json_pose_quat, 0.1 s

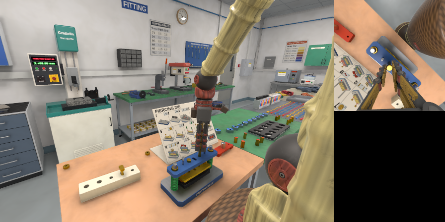R 382 -68 168, -1 1 -100, -80 59 1, 16. Base. Camera -44 337 496, 83 -47 -29, -49 -87 1
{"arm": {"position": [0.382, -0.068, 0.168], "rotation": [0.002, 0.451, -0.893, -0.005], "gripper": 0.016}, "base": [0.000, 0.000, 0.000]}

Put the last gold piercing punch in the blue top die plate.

{"arm": {"position": [0.382, -0.068, 0.147], "rotation": [0.002, 0.451, -0.893, -0.004], "gripper": 0.000}}
